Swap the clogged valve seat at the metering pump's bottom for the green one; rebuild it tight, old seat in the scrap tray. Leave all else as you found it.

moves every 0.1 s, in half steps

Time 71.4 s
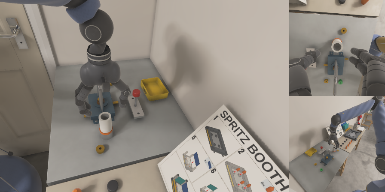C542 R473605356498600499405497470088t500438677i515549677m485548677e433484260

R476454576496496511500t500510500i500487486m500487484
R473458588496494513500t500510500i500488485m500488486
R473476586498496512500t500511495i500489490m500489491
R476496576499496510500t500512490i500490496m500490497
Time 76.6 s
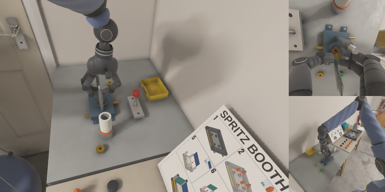C542 R464620387485599495407485466011t500482658i515515660m485516660e451486295

R498408514
R498410527t500505498m500495498
R500422540
R504446549
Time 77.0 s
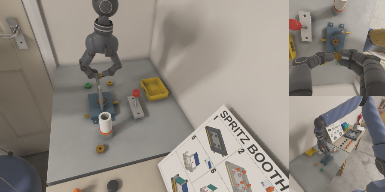C542 R464603392486599494407484467009t500484658i515513660m485518663e444476297

R504470560i500495498
R503492587
R508522590i500499500m500486493e543532572
R507536567502500501500t500498502i500503502m500499500e547546550
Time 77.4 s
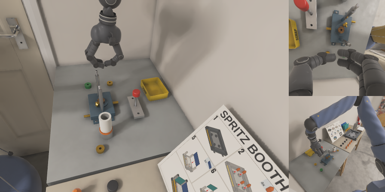C542 R465604410485599494407484466002t500486657i515510658m485511658e447476313

R502520526e526528518
R496502501
hold
Ri500501500
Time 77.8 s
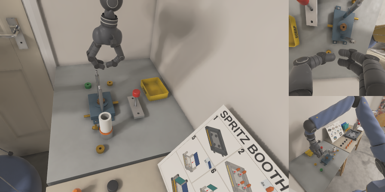C542 R465605411485599495407484466006t500485658i515513660m485513660e450479314

hold
hold
hold
hold
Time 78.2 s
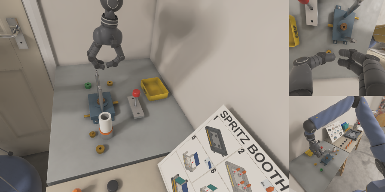C542 R465606411485599495407484466006t500484658i515514660m485513660e450479314

R497480497500510500500t500499500i500502500m500502500
R497462491500522500500t500490500i500510500m500511500
R494452477500532500500i500510500
R492454466500536500500
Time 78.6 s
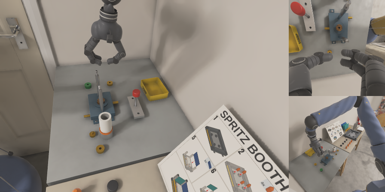C542 R465598408485599498403484483023t500476659i515522660m485522660e449479308

R493462456500536500500
R493470450500536500500
R490480445498538499500
R491488443498538499500
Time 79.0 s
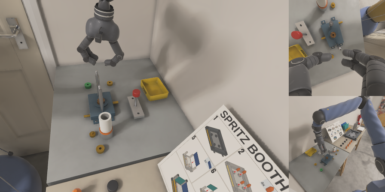C542 R464593397485599503402485512027t500474658i515524660m485524660e448483291

R491494441499536502500e486516431
R491498441499536502500e479510433
R489500440498536499500e488526431
R491504441498536499500e483522432
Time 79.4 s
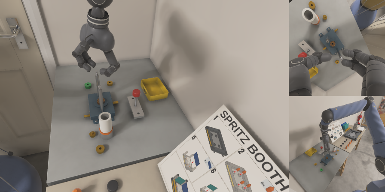C542 R463593384486599507409484538027t500474658i515524660m485524660e445488275

R493510441498538499500e473510437
R491512443498538499500e478522437
R488514444500536500500e487542433
R491516443500536500500e477526440
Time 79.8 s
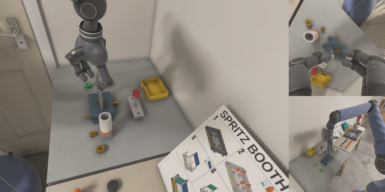C542 R461597372488599511423484562027t500474658i515524660m485524660e440493259

R492520443497536501500e465502450
R491522447498538499500e467510450
R490526451500538500500e475528444
R493530450500536500500e479534445
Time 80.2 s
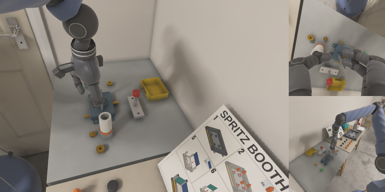C542 R460603360491599514444484582027t500474658i515524660m485524660e433496247

R492534451498536499500
R492538458498536499500
R492542464500536500500
R492546470500536500500
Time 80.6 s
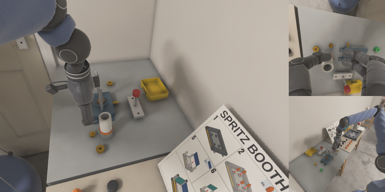C542 R460613351495599516469484594027t500474658i515524660m485524660e429503237

R494552479498534499500
R495556488498530499500
R497558495501518498500
R498554499
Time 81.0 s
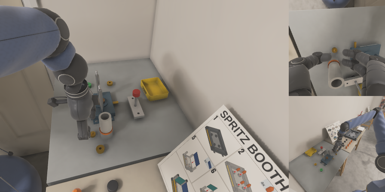C542 R459626349498599516487484598027t500474658i515524660m485524660e430508235

R498542499
R496528499
R496512501
hold
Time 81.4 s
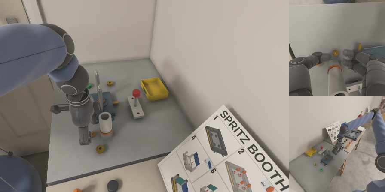C542 R459631349498599516486484598027t500474658i515524660m485524660e433511236

hold
hold
hold
R498498499
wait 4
R500500500
R503504499499502497500
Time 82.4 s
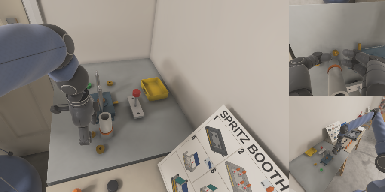C542 R460631349498599516486484598027t500474658i515524660m485524660e433511236

R504506499499502496500
R504504499501502496500
R504504499501502496500
R502506501
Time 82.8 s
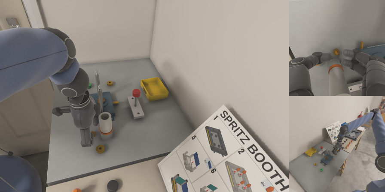C542 R461633349501599516487484598027t500474658i515524660m485524660e433512236

R499508502499500496500
R498508499
R498508499501502498500
R498508499
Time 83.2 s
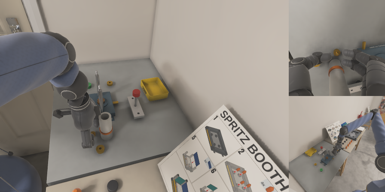C542 R462636349503599516488485598027t500474658i515524660m485524660e434513236

R496508499
R497506501
R497506501
R498506499
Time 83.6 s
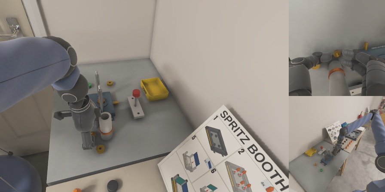C542 R462638349503599516488484598027t500474658i515524660m485524660e435514236

R496504499
R498504499
R497504501
R497504501
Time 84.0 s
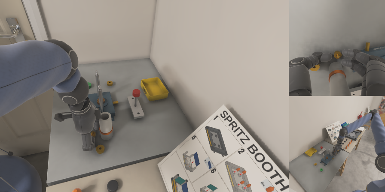C542 R462640349503599516488484598027t500474658i515524660m485524660e436515237

R498502499
R498500499
hold
hold
Rt500503500i500499500
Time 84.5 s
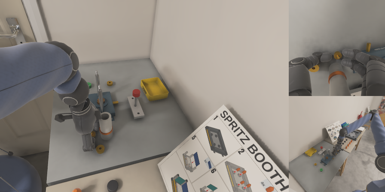C542 R462641349503599516488484598027t500474658i515524660m485524660e436515237

Rt500507500i500495500m500491500
Rm500490500
Ri500495500m500495500
Rt500502500i500495500m500496500
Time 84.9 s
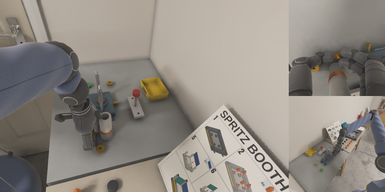C542 R462641349503599516488484598014t500481658i515519660m485516660e436515237

Rt500502500i500495500m500498500
Rt500503500i500496500
Rt500499500i500499500m500500499
Rt500500499i500498499m500499499
Rt500502497i500497497m500497498
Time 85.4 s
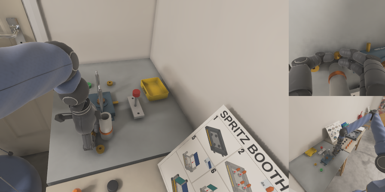C542 R462640349503599516488484598012t500481658i515516661m485515660e436515237

Rt500504498
Rt500505498i500496498m500496499
Rt500503499
Ri500497499m500497499
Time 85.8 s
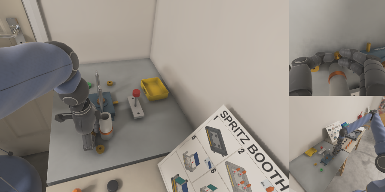C542 R462640349503599516488484598011t500482658i515516660m485515660e436515237

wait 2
R496494499
R496488499
R496480501
R494476500
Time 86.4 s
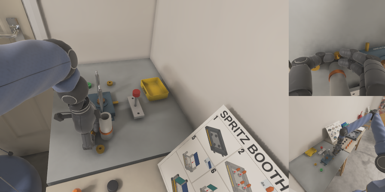C542 R461639349503599516488484598011t500482658i515516660m485515660e435514236

R486468504
R474460509
R462460522500498500500
R450466541500496500500
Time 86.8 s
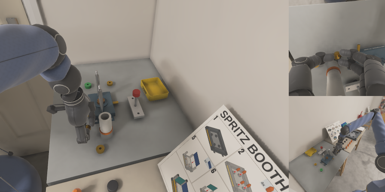C542 R456631351503599516487484598011t500482658i515516660m485515660e434512236

R446476559500494500500
R448484572500492500500i500496498m500496498
R460488567500492500500t500503499
R474492551499494502500t500504499e545532537
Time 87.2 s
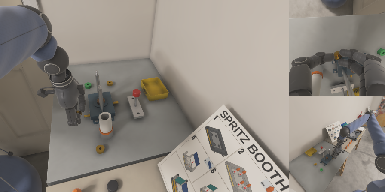C542 R446628365503599516482485597011t500482658i515516660m485514660e446520245

R479494540501496503500e535532530
R481494536502496501500e537550524
R482494536500496500500e539546529
R485496535500496500500e525506535
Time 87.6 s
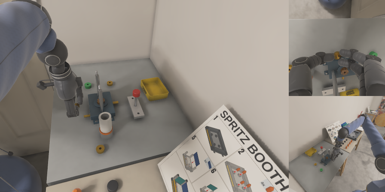C542 R442627373502599516480484597011t500482658i515516660m485515660e454528253

R487496534500496500500e508466534
R488494532e499448531
R489494530501498498500e497448530
R491494531503496499500e495452530
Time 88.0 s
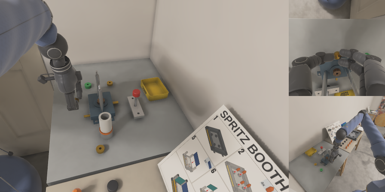C542 R440627379502599515477485596011t500482658i515516660m485515660e455515263

R492496533502496501500e494448534
R492494546502496501500e496436555
R490494560502494501500e502444570
R488494572502492501500
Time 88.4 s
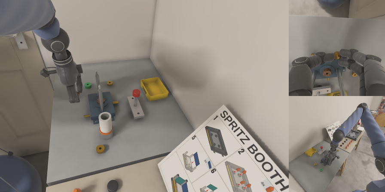C542 R438626390501599516474485595011t500482658i515516660m485515660e454499278

R495496578502492501500
R502494582502492501500
R509494585502492501500
R522494584502492501500e514492576
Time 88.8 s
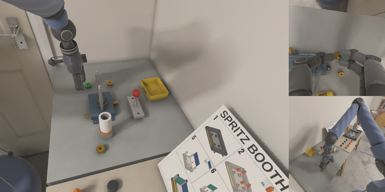C542 R438626407500599515468486594011t500482658i515516660m485515660e455490299

R538494581503492499500e521510561
R551496572503492499500
R564496557502490501500
R574496544503490499500
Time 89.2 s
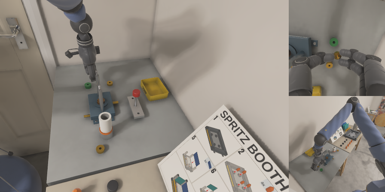C542 R449626424498599515462485591011t500482658i515516660m485515660e458490313

R580500527503492499500t500503499
R579502514503494499500
R568506498503494499500
R552510489501494498500t500502499m500497498
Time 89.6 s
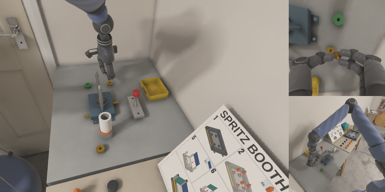C542 R466628428497599516457484589011t500482659i515516660m485514660e460492315

R529510488i500497498
R513510491501498498500
R504504495
R499498497
